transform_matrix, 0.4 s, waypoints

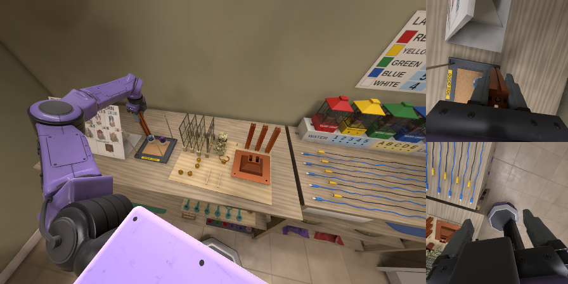R 461 -479 400, 0 0 -100, -71 -71 0, 94. L 486 672 172, -7 26 -96, 97 26 0, 28. Base. Head 26 50. Camera 119 35 694, 58 28 -77, 44 -90 0
right matrix: 0.707 -0.707 0.003 0.461 -0.707 -0.707 -0.004 -0.479 0.005 0.001 -1.000 0.400; gripper: 0.094
left matrix: -0.251 0.966 -0.067 0.486 0.931 0.260 0.256 0.672 0.265 0.002 -0.964 0.172; gripper: 0.028
base: 0.000 0.000 0.000
head: 0.455 0.873

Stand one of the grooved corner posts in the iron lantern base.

right matrix: 0.707 -0.707 0.003 0.461 -0.707 -0.707 -0.003 -0.480 0.004 0.001 -1.000 0.400
left matrix: -0.249 0.966 -0.066 0.487 0.931 0.258 0.257 0.671 0.266 0.002 -0.964 0.159; gripper: 0.000
